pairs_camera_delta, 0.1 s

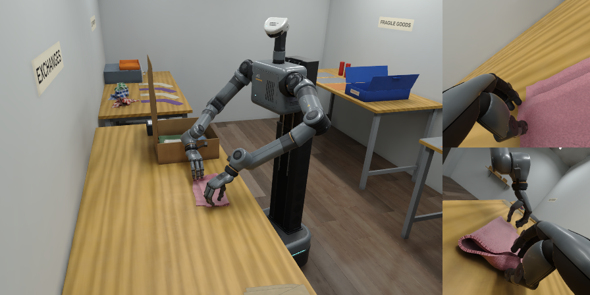R -111 140 1693, 10 99 1, 24 -2 -97, 31, tips 17 23 123, 26 70 124, 6 70 125, -15 70 121. L -30 228 1496, -9 92 37, 88 -10 46, 30, tips 17 -24 123, 26 -70 125, 6 -70 125, -15 -70 121. Base. Camera 860, 1 -91 -41

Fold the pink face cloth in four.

R: position x=-4 y=-6 z=+17 rotation rx=+5.7 ry=-0.7 rz=+1.8 grip=+1 thumb thumb_x=+0 thumb_y=+0 thumb_z=+0 index index_x=+0 index_y=+0 index_z=+0 middle middle_x=+0 middle_y=+1 middle_z=-1 ring ring_x=+0 ring_y=-1 ring_z=+0 | L: position x=-1 y=-5 z=-2 rotation rx=+0.0 ry=+0.7 rz=-0.3 grip=+1 thumb thumb_x=+0 thumb_y=+0 thumb_z=+0 index index_x=+0 index_y=+0 index_z=+0 middle middle_x=+0 middle_y=-1 middle_z=+0 ring ring_x=+0 ring_y=+0 ring_z=+1 | base forward=+0 left=+0 turn_left=+0.0
